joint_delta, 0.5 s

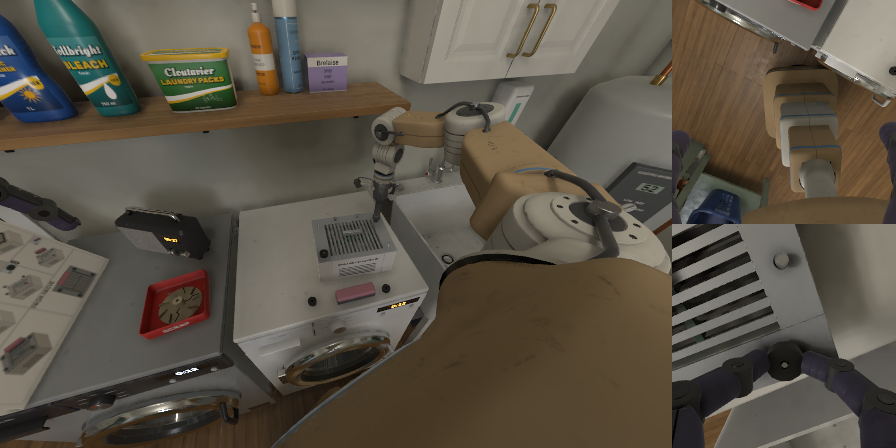R joints 90 62 -106 61 -75 7 149, 382 -567 126, 1 0 -100, 53 -85 0, 18, tips 0 -17 145, 0 17 146. L joints 156 -10 -146 72 -36 80 -91, 399 95 486, 0 0 -100, 0 -100 0, 126, tips 0 75 146, 0 -74 147. Torso joints 622. Base. Head -45 44. Camera 74 -62 645, 51 -51 -70, -71 -71 0

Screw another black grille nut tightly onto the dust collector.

R481500539488482484656485t500517492i500474486 L501500501501500500500500
